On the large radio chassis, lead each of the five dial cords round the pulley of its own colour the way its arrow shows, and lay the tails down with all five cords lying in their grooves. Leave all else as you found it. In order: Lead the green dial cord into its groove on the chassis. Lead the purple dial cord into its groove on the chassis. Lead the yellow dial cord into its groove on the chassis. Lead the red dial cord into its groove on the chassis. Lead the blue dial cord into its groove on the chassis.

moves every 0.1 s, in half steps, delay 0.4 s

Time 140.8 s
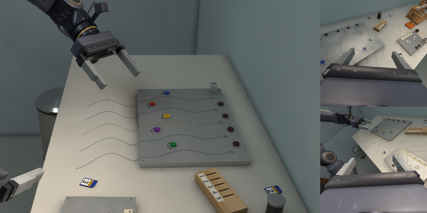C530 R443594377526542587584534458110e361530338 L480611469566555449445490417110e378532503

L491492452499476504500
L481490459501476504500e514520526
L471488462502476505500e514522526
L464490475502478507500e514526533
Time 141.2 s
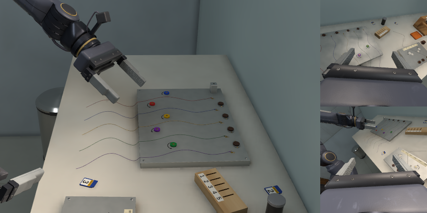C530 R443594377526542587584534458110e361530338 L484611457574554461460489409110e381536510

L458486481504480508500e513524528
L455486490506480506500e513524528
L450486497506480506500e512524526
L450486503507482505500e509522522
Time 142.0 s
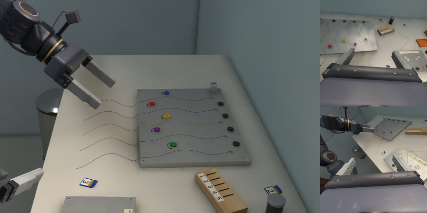C530 R443594377526542587584534458110e361530338 L469606448578562487490491401110e386545520

L465488515506490502500e503512510
L472490513506492502500e504510508
L476492513506494502500e502506507
L484494509504496499500e501504504
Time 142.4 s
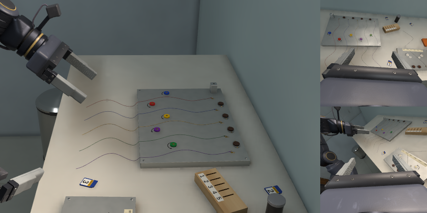C530 R443594377526542587584534458110e361530338 L461603450577564496499496400110e387548523

L489496507e501502503
L495498502500498500500
hold
hold
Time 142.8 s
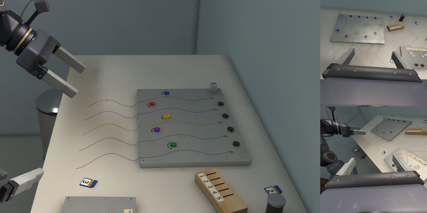C530 R443594377526542587584534458110e361530338 L455602453577564503504500400110e388551525

hold
hold
hold
L496496501
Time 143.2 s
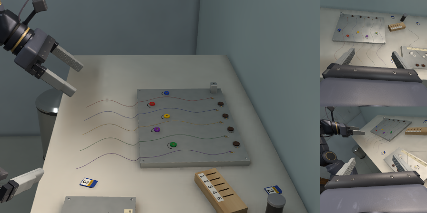C530 R443594377526542587584534458110e362530338 L455602454576564504505500400110e388551525

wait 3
L512522508500496513460
L524544517498490523460
L529558521498486531460
L526564522496486535500
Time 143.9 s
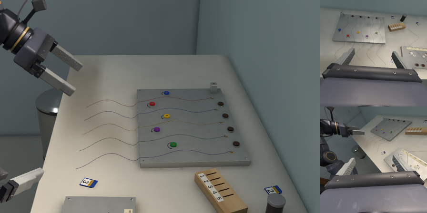C530 R443594377526542587584534458110e362530338 L455601454576564504505500400110e388551526

L523566519494486536460e549516492
L519568517494484536460e559532500
L516566514492484535462e563542501
L513562511492486535500e560546504
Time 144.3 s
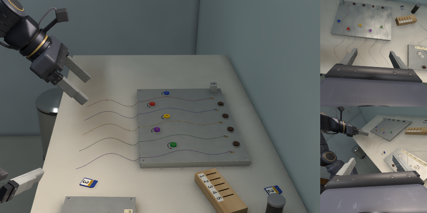C530 R443594377526542587584534458110e362530338 L460611457564577508512500401087e390549522

L510560508490486535500e558548504
L508558507491484533500e552550504
L506554506491484533500
L503550503489486532500
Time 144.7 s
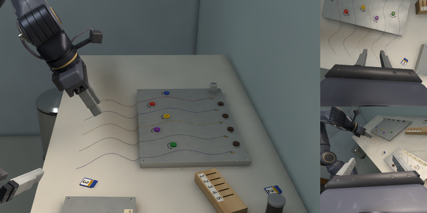C530 R443594377526542587584534458110e361530338 L465627461538592509524500403028e404557522

L501546503487486529500
L499542502489488526500
L500536500495494515500
L500530500498498506500
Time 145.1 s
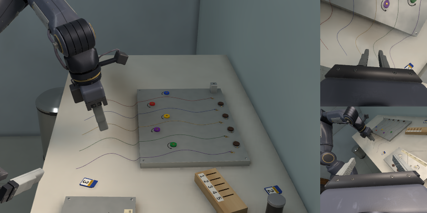C530 R443594377526542587584534458110e361530338 L466638462514599505535500406028e414567522

L498516499
L497508501
L497508501500500500473
hold
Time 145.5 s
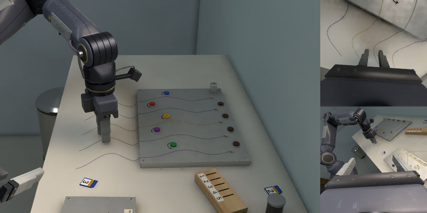C530 R443594377526542587584534458110e361530338 L467646462501600501540500408027e419573522

hold
hold
hold
hold
hold
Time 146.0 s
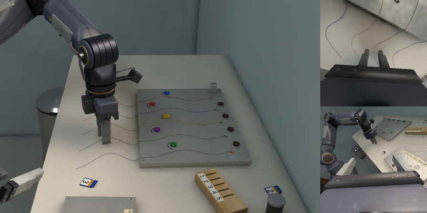C530 R443594377526542587584534458110e361530338 L467646462501600500540500408028e419573522

hold
hold
hold
L499494497503496491500
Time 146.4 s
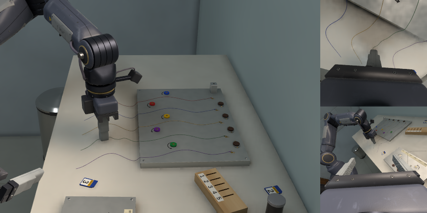C530 R443594377526542587584534458110e361530338 L466646462501600500540500408000e419573522

L496482492508492484500e491478495
L489470483511490474500e490464486
L482470474514490471500
L476482466518492468500
L472494465518494468500
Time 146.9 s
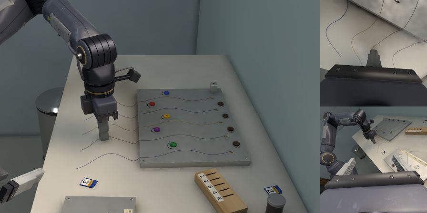C530 R444594378526542587584535458110e361530338 L466645462506600503542500409000e418571522

L475502470514498471500
L482506479509500480500
L489506488506500489500
hold
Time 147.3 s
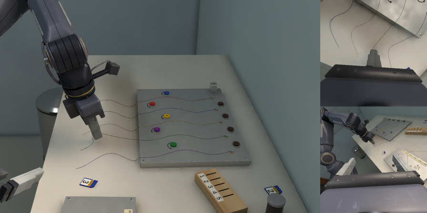C530 R443594377526542587584534458110e361530338 L463641456524596513547500412000e417564518

hold
hold
L502500477500508500500
L505502455501518498500
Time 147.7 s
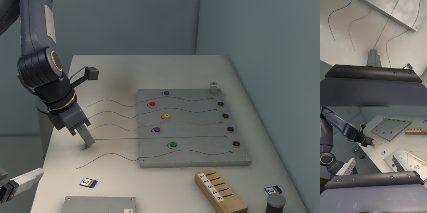C530 R443594377526542587584534458110e361530338 L460642452536591519548500412000e420560511

R498500499 L508502441501528496500e535520474
L510500442501532496500
L512498449502530494500
L514498454503530492500
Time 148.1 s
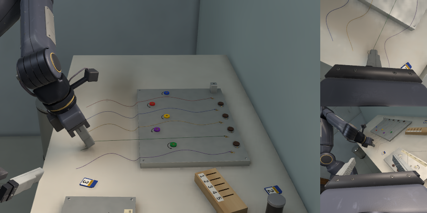C530 R443594377526542587584534458110e361530338 L461643448537591517542500409000e423561509

L515496457501530492500
L520492456499532491500
L524484456500536489500e510512495
L529478455500538489500
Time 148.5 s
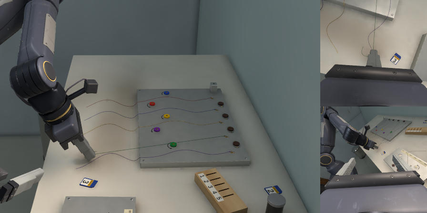C530 R443594377526542587584534458110e361530338 L463643437544589510522501402000e428564504

L535472455500536487500
L544468454498536487500
L558470451496534486500
L574472448495530485500e521526488
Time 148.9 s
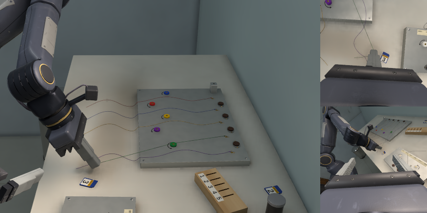C530 R443594377526542587584534458110e361530338 L467641429550587500500500400000e430566503

L587484446496518486500e535538474
L596492451496508488500
L602500464498500489500
L607500479498496489500
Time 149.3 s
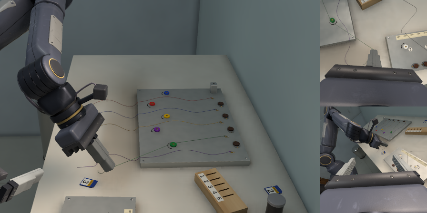C530 R443594377526542587584534458110e361530338 L480635418556581485474500403000e432568501

L608500494497494490500
L607500508497490490500e523538476
L608500524497488490500
L601500538497488490500
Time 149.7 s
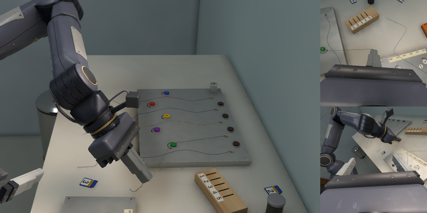C530 R443594377526542587584534458110e361530338 L501634409562576482471501404000e439576493

L596498553497486490500
L587500565498484493500
L578498579498484493500
L565498587498484495500
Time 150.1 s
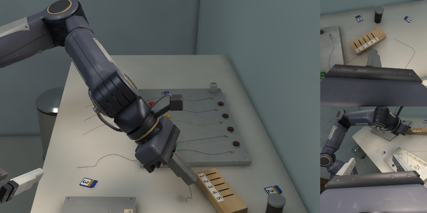C530 R443594377526542587584534458110e361530338 L521634412567573485477500403000e443581489

L552498599499482496500
L538500603499482496500e494512530
L521502607501482498500e488510540
L506508604500482500500
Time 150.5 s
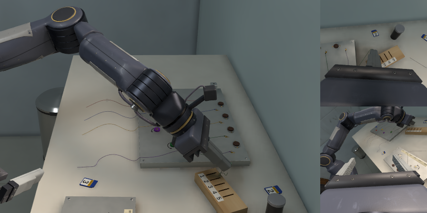C530 R443594377526542587584534458110e361530338 L540634428572569492489500401000e444586489

L491514586500486500500
L481520559500490500514
L484512528
hold
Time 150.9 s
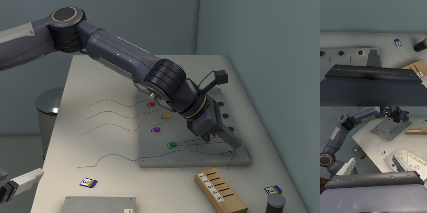C530 R443594377526542587584534458110e361530338 L546635450573568501502500400000e442587497

hold
L498500499
hold
hold
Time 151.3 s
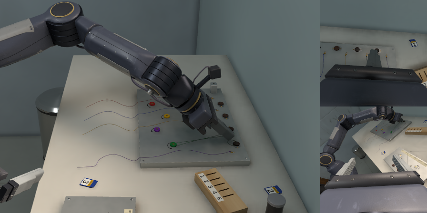C530 R443594377526542587584534458110e361530338 L544638458573568504506500400000e439587502

hold
hold
L478474496499502502540
L457452491499502502540
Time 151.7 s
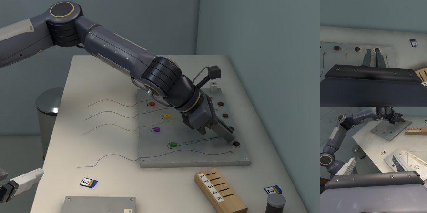C530 R443594377526542587584534458110e361530338 L544638458573568504506500400014e439587502

L427444485499504502540
L408458478501504503540
L400470477501504503540e459454532
L394478475499504502540
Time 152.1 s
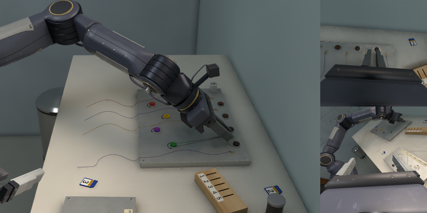C530 R443594377526542587584534458110e361530338 L540634457572569504505500400014e437583504

L394482477499504504534
L392484475499506504500
L390486474501506504500e459460515
L392490476e462464512
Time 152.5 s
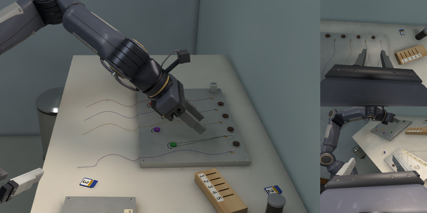C530 R443594377526542587584534458110e361530338 L523627453572570502502500400048e431574509

L394492477501504503500e461462507
L392492475499504502500e461460503
L390494474499506504500e462464499
L394498475e467466497
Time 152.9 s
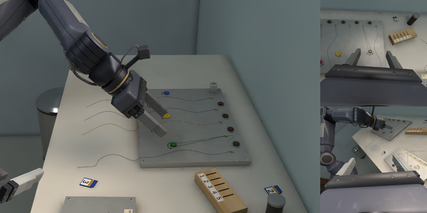C530 R443594377526542587584535458110e361530338 L498624448570571499498500400075e420563514

L402500478501504504500e472470494
L416502479e481476493
L451502489499502502500
hold
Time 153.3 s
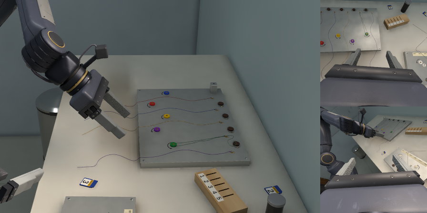C530 R443594377526542587584534458110e361530338 L479623444569572497495500400075e413557515

L496500499
hold
L498500499501500503460
L498510493500496511460
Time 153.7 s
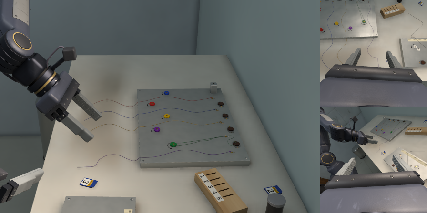C530 R443594377526542587584534458110e361530338 L465624440568573496494500400075e409552514

L498522489500490523460
L497532484499484532500
L495534485500482536500
L494534487500482536469
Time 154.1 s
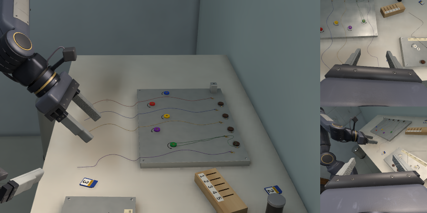C530 R443594377526542587584534458110e361530338 L465625440566575496495500400075e410552513

L495532490498484535500
L496532492496484535500e542540489
L498532493494482536500
L498532495494482536500
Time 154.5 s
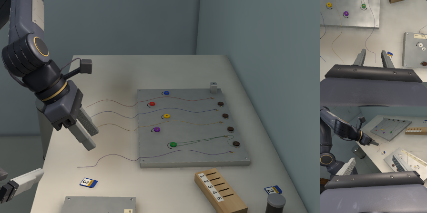C530 R443594377526542587584534458110e361530338 L464632437546589503507500400035e420557508

L499530497492484533500
L498526499493484531500
L498522499493486527500
L498524499494492517500
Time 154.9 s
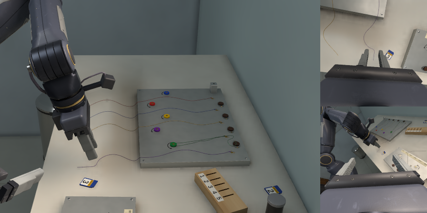C530 R443594377526542587584534458110e361530338 L464639435521598504519500402029e428565506

L498524499497496508500
L498516499
hold
hold
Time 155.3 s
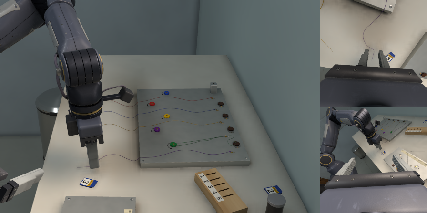C530 R443594377526542587584534458110e361530338 L464645435502600500528500404029e432572505

L498504499500500500472
hold
hold
hold
hold
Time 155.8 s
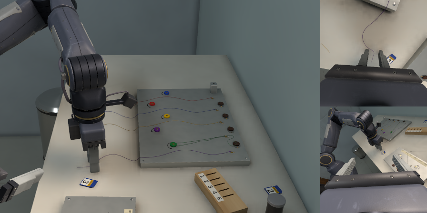C530 R443594377526542587584534458110e361530338 L464646435501600500529500404029e432573505

hold
hold
hold
hold
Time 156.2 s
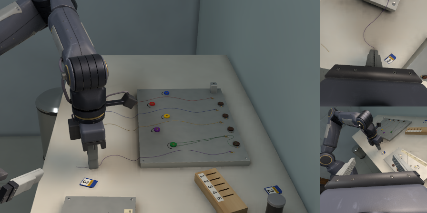C530 R443594377526542587584534458110e361530338 L464646435501600500529500404000e432573505

L495492502502508494500
L490478503504516489500e489486507
L484468503504522482500
L482466504504526478500
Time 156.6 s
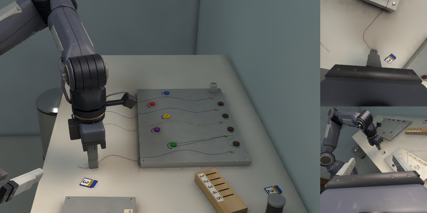C530 R443594377526542587584534458110e361530338 L464646435501600500529500404000e432573505

L479466505502530477500
L479466505502532477500
L477468505502530477500
L477470505500530477500e461478526
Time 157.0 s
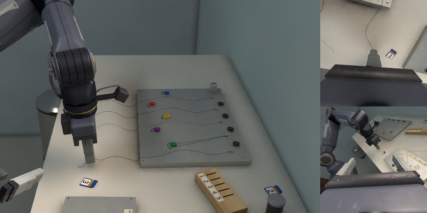C530 R443594377526542587584534458110e361530338 L462641436512599502515500401000e429568507

L475472506499530478500
L473476505497530480500
L476482502497524484500
L481490500498520489500
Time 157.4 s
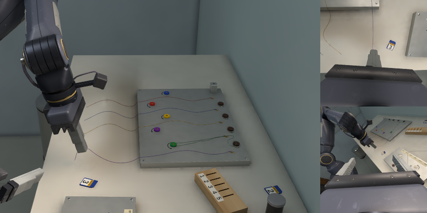C530 R443594377526542587584534458110e361530338 L457635437528596498492500400000e421562511

L490494499498512493500
hold
hold
hold
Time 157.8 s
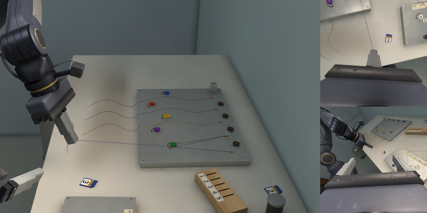C530 R443594377526542587584534458110e361530338 L453631437538592490475501403000e413559517

hold
hold
hold
hold
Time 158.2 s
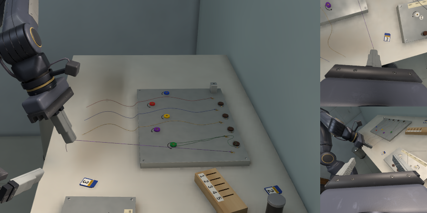C530 R443594377526542587584534458110e361530338 L452631437539591489473500404000e412559518

hold
hold
L496500530500490500500
L494500559499480497500e453492532
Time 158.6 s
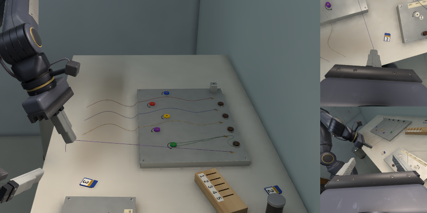C530 R443594377526542587584534458110e361530338 L452631437539591489473500404000e412559518

L495498585498472495500e430488541
L500498591498468493500e425486537
L506500591501466492500e429486528
L509500588501466490500e435490522
L515500590502466488500e440494519
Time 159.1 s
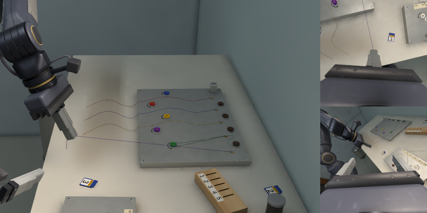C530 R443594377526542587584534458110e361530338 L452631445541591492481500402000e404557523

L520500592502466488500e449496518
L527502592501468492500
L532504594502470494500
L536514589502474494500
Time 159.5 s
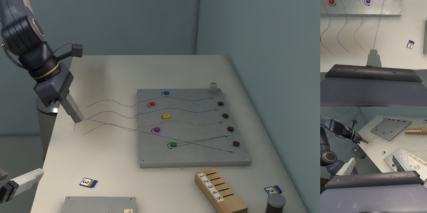C530 R443594377526542587584535458110e361530338 L454631464547588502505500400000e389555528

L536524583502478494500e501522515
L527540561501484496500e515532518
L514550533e524534517
L496540501e523524508
